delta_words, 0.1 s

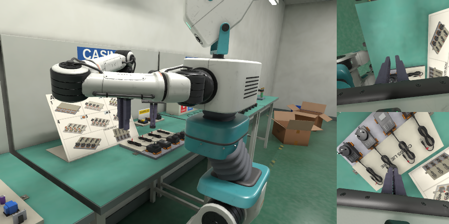R -69 336 1133, -1 100 1, -99 -1 -16, 3. L -162 256 809, 0 100 0, -81 0 58, 16. Base. Camera 1227, 1 23 97, 100 -5 0

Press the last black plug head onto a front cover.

R right 28 down 1 near 54 cw 17 close 3 L right 0 B500500500
